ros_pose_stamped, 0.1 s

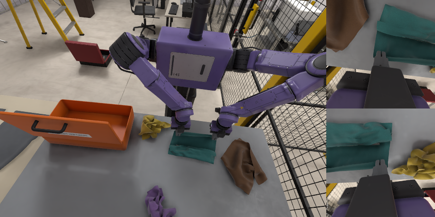R 326 -5 928, 0 0 -100, 13 -99 0, 2. L 319 196 928, 0 0 -100, 0 -100 0, 2. Base. Camera 748 -62 1657, -62 -5 -78, -14 99 4
right_pose: {position: {x: 0.3261, y: -0.0051, z: 0.9284}, orientation: {x: 0.998, y: 0.066, z: -0.001, w: 0.000}}
right_gripper: {position: 0.0018}
left_pose: {position: {x: 0.3185, y: 0.1959, z: 0.9276}, orientation: {x: -1.000, y: 0.002, z: 0.001, w: 0.000}}
left_gripper: {position: 0.0017}
base: {forward: 0.0000, left: 0.0000, turn_left: 0.000}

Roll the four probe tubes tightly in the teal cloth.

right_pose: {position: {x: 0.3254, y: -0.0056, z: 0.9273}, orientation: {x: 0.998, y: 0.066, z: -0.001, w: 0.000}}
right_gripper: {position: 0.0000}
left_pose: {position: {x: 0.3178, y: 0.1954, z: 0.9275}, orientation: {x: -1.000, y: 0.002, z: 0.001, w: 0.000}}
left_gripper: {position: 0.0009}
